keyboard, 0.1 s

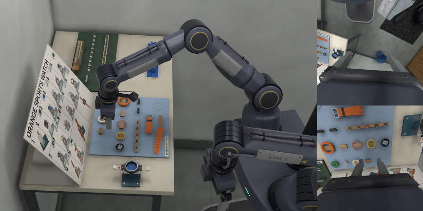R -99 1293 1051, 0 100 0, -2 0 -100, 40. L 211 1063 641, 0 100 0, 25 0 -97, 110. Base. Camera 1384, 5 75 66, 100 -6 0

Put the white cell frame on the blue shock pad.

R> a8 f9 w17
